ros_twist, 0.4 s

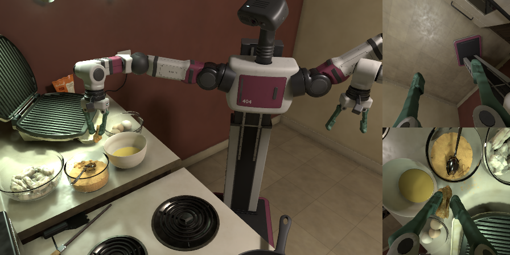R 361 -592 193, 21 -3 -98, -1 -100 3, 18. L 271 287 234, 0 0 -100, 0 -100 0, 100. Camera 1183 -134 775, -83 -11 -54, -14 99 1

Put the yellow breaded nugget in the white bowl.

right_twist: {linear: {x: -0.008, y: 0.155, z: -0.083}, angular: {x: 0.17, y: 0.25, z: 0.09}}
right_gripper: {position: 0.017}
left_twist: {linear: {x: 0.000, y: 0.000, z: 0.000}, angular: {x: 0.00, y: 0.00, z: 0.00}}
left_gripper: {position: 0.100}
